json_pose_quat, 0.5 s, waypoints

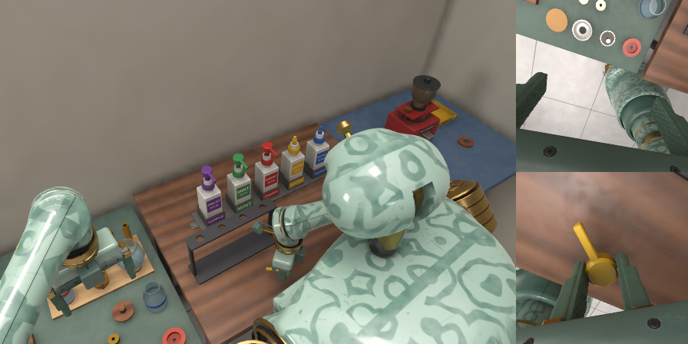R 337 -78 42, 0 0 -100, 57 -82 0, 30. L 388 340 328, 0 0 -100, -1 -100 0, 110. Base. Camera -65 345 993, 55 -44 -71, -61 -79 2
{"right": {"position": [0.337, -0.078, 0.042], "rotation": [0.002, -0.955, -0.297, -0.002], "gripper": 0.030}, "left": {"position": [0.388, 0.340, 0.328], "rotation": [0.002, 1.000, -0.004, -0.002], "gripper": 0.110}, "base": [0.000, 0.000, 0.000]}

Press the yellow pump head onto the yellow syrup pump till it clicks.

{"right": {"position": [0.400, -0.181, 0.117], "rotation": [0.000, -0.795, -0.607, 0.000], "gripper": 0.020}, "left": {"position": [0.388, 0.339, 0.329]}}
